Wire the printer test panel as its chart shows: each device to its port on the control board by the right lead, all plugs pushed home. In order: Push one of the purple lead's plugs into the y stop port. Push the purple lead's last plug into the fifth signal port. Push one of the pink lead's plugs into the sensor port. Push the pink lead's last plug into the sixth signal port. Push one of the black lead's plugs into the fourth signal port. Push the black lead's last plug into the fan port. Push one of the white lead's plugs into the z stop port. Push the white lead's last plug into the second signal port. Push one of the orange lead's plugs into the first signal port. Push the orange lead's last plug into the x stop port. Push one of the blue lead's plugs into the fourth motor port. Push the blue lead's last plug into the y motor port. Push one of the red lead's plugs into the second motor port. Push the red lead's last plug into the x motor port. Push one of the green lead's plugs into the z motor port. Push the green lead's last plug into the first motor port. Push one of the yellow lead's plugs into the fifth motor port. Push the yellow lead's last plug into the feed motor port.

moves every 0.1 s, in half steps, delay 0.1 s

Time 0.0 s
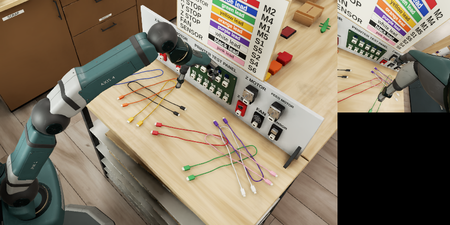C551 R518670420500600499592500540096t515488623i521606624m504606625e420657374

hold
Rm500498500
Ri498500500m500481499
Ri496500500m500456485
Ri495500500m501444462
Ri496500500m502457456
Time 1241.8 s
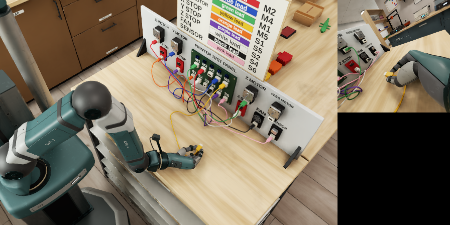C551 R525744401561534572576500435003t514533624i516558625m506544564e448644377

R553456460497508503500
R559458452495510505500
R559460450495510505500
R548466459497508503500
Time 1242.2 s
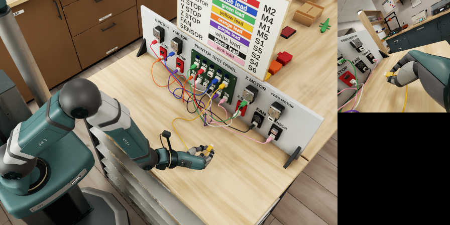C551 R535735394563537568573500432003t514533624i516558625m506545563e443638372

R532478470
R517488482498504500500
hold
hold
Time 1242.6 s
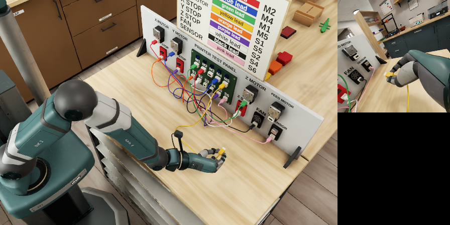C551 R542730388566539565570500429003t514533624i516558625m506545563e442637370

hold
R512496489500502500500t505527489m500500499
R526490478500504500500
R543480464500508500500
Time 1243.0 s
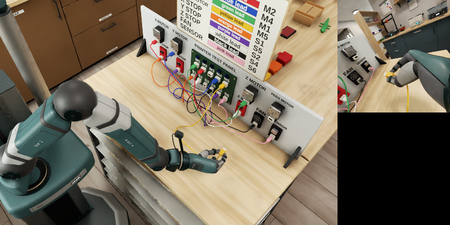C551 R543729387566539564570500428003t514533624i516558625m506545563e442637369

R559472450500510500500
R571468440500510500500
R574468435500512500500
R572468437500510500500
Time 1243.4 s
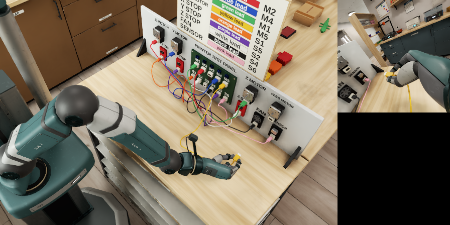C551 R555724378570539560565500424003t514533624i516558625m507545563e444638366

R565470441500510500500
R547478453
R530484469500504500500
R515492482
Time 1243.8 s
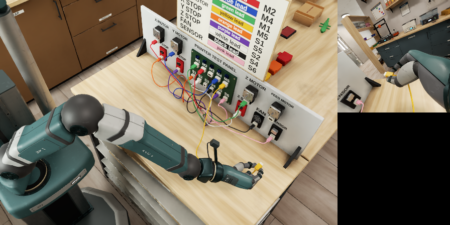C551 R569719367573539556561500420003t514533624i516558625m507545563e447642362

R504498491500502498500
hold
hold
Rt506527489 B499500500
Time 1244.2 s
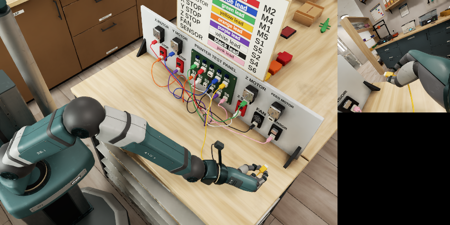C551 R571717365574539555560500420003t514533624i516558625m507545563e447642361

B491500500
B476500500
R497496503500500500500 B460500500
B451500500
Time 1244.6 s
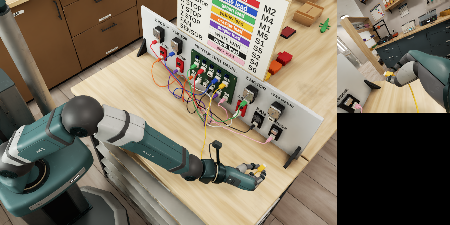C551 R568718367574539555560500420003t516533624i516558625m507545563e444642364

B449500500
B456500500
B469500500
B486500500
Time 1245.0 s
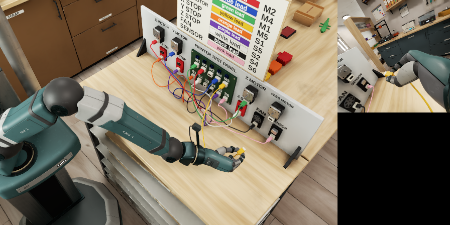C551 R554717382574539555560500420003t516533624i516558625m507545563e431642379

hold
hold
hold
hold
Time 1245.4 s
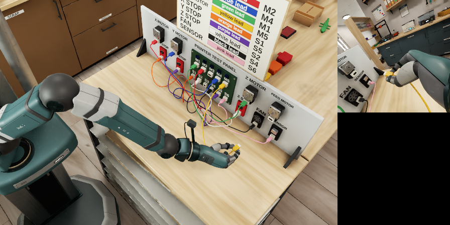C551 R552718384574539555560500420003t516533624i516558625m507545563e428642381

hold
hold
hold
hold
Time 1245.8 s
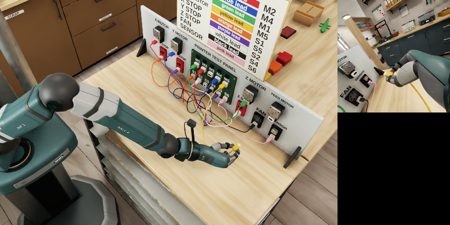C551 R552717385574539555560500420003t516533624i516558625m507545563e428642381

R512494508500498500500
R526488517
R538484524500496500500
R540482526500496500500
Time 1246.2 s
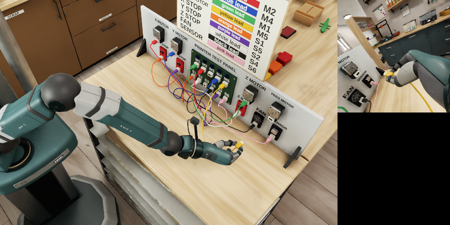C551 R555716387573539556561500421003t516533624i516558625m507545563e429643382

R542482526500496500500
R542480526500496500500t503527489
R538482523500496500500
R529484518
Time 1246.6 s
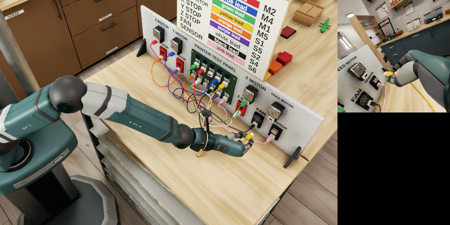C551 R564712393571539558563500422003t516533624i516558625m507545563e432647384

R517492511
hold
hold
hold
R513500512498498500500
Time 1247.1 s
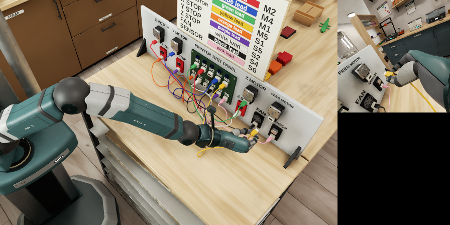C551 R567711395571539559564500423003t516533624i516558625m507545563e434650385

R528504525497496503500
R543508536495494505500
R550506540493492508500
R543504536495494505500
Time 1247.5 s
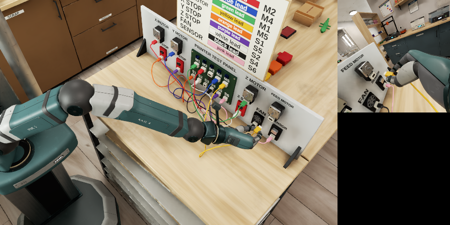C551 R572712400568542560566500425003t516533624i516558625m507545563e437654386

R530502526497496503500
R520500518498498500500
R518500515500498500500
hold
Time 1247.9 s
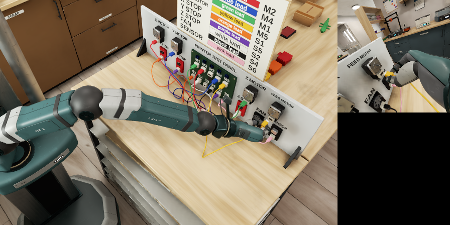C551 R579712406564546561569500428003t516533624i516558625m507545563e441662389

hold
hold
R500498500
hold
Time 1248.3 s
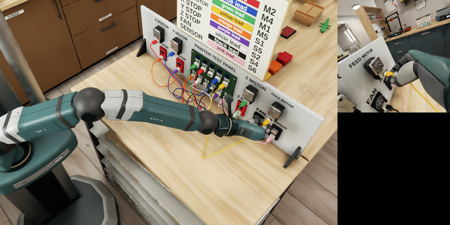C551 R580712407564545562569500428003t516533624i516558625m507545563e442664389

hold
hold
R500502498t502525490i504477490
R502504498t502523491i504480491
Rt501521492i503481492
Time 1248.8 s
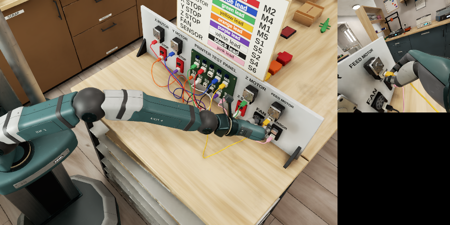C551 R581713407564545562569500428003t516533624i516558626m507545563e442664389

R504502499t503520493i501482493
R504500501t505518494i500482493
Ri503483494
R502498502t504517494
